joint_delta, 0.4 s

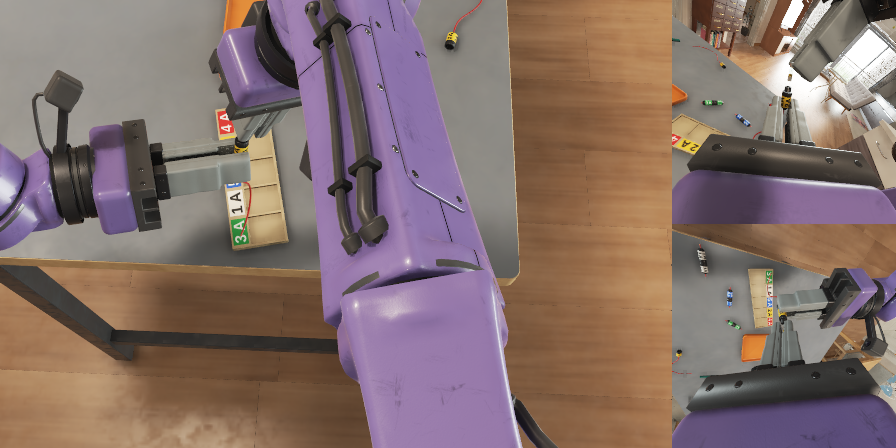R joints 168 -6 1 92 52 -84 3, 512 -132 224, 11 36 -93, -30 90 32, 4. L joints 114 31 64 103 45 -23 92, 503 -111 169, 12 -98 -15, -92 -17 36, 11. Torso joints 576. Camera 200 -170 769, 36 -4 -93, -11 -99 0

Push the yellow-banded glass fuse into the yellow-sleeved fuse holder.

R504498502519498517488501 L500500500500500500500489
